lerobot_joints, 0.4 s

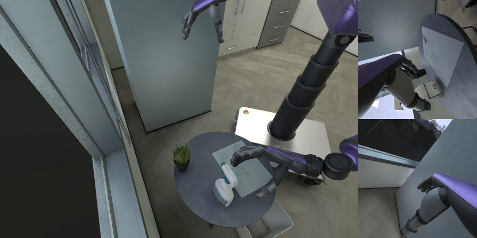R joints 91 9 -88 109 -129 98 -83, 657 88 970, 0 0 -100, 100 0 0, 168, tips 26 -18 216, 37 182 218, 7 183 219, -22 184 213, -49 181 180. L joints -49 -9 35 118 107 -32 -168, 279 639 600, 64 62 -45, -70 71 0, 139, tips 27 0 218, 37 -164 220, 7 -165 219, -22 -166 213, -49 -171 185. Torso joints 439. Camera 439 1057 1413, 24 -61 -75, -94 -33 -4
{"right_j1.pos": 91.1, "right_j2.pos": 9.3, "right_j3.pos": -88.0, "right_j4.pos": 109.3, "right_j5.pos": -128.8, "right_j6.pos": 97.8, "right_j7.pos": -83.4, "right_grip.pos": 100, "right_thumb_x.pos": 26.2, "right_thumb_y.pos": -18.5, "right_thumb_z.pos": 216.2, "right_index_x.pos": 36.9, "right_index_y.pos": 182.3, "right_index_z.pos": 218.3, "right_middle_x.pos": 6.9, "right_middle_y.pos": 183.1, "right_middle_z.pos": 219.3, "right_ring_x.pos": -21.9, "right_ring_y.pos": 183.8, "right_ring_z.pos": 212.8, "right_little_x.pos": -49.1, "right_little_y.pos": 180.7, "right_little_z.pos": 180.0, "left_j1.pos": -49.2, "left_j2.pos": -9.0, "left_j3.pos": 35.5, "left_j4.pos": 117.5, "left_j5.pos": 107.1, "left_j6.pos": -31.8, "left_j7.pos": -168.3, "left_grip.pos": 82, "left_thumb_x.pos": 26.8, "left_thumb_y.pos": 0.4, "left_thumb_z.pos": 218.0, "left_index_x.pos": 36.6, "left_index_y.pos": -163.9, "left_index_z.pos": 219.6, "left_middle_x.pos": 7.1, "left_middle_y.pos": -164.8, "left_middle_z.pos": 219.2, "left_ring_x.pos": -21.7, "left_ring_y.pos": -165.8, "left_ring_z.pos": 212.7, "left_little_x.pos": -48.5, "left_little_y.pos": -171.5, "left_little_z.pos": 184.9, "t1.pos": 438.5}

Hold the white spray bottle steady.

{"right_j1.pos": 91.2, "right_j2.pos": 9.3, "right_j3.pos": -88.0, "right_j4.pos": 109.4, "right_j5.pos": -128.8, "right_j6.pos": 97.8, "right_j7.pos": -83.4, "right_grip.pos": 100, "right_thumb_x.pos": 26.1, "right_thumb_y.pos": -18.5, "right_thumb_z.pos": 216.2, "right_index_x.pos": 36.9, "right_index_y.pos": 182.3, "right_index_z.pos": 218.3, "right_middle_x.pos": 6.9, "right_middle_y.pos": 183.1, "right_middle_z.pos": 219.3, "right_ring_x.pos": -21.9, "right_ring_y.pos": 183.8, "right_ring_z.pos": 212.8, "right_little_x.pos": -49.1, "right_little_y.pos": 180.7, "right_little_z.pos": 180.1, "left_j1.pos": -47.5, "left_j2.pos": -0.8, "left_j3.pos": 32.4, "left_j4.pos": 113.7, "left_j5.pos": 110.4, "left_j6.pos": -26.1, "left_j7.pos": -167.7, "left_grip.pos": 72, "left_thumb_x.pos": 26.8, "left_thumb_y.pos": -6.6, "left_thumb_z.pos": 217.9, "left_index_x.pos": 36.6, "left_index_y.pos": -158.2, "left_index_z.pos": 219.6, "left_middle_x.pos": 7.1, "left_middle_y.pos": -159.2, "left_middle_z.pos": 219.2, "left_ring_x.pos": -21.8, "left_ring_y.pos": -159.4, "left_ring_z.pos": 212.7, "left_little_x.pos": -48.6, "left_little_y.pos": -161.4, "left_little_z.pos": 189.4, "t1.pos": 438.1}
